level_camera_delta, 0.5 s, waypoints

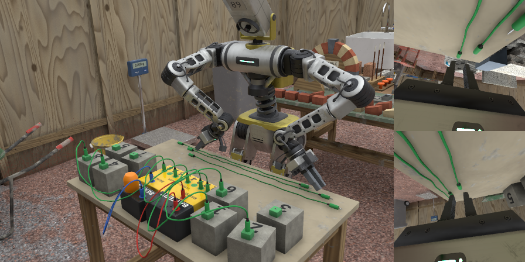R -21 659 1557, -51 71 49, -70 0 -71, 20. L 388 657 1156, 51 71 -49, 70 0 72, 20. Base. Camera 724, -2 35 94, 100 5 0

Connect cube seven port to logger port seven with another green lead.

R463530535500500500500 L535532464500500500500 B500500500
